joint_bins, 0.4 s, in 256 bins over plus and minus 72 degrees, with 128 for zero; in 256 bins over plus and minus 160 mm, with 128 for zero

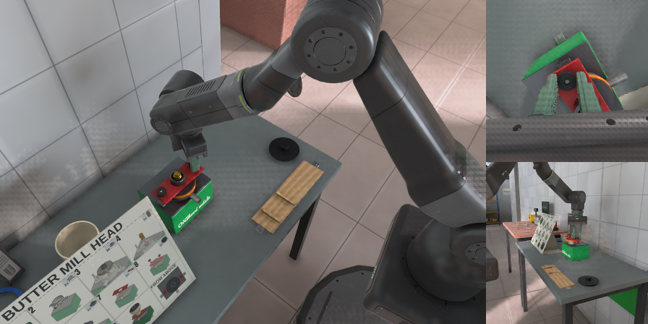R joints -10 55 69 0 55 -45, 660 38 145, 0 0 -100, -81 58 0, 23. Torso joints 412. Base. Camera 283 482 868, 29 -55 -78, -87 -50 3

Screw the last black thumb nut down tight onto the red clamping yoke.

128 128 128 128 128 128 87 128 128 128 128
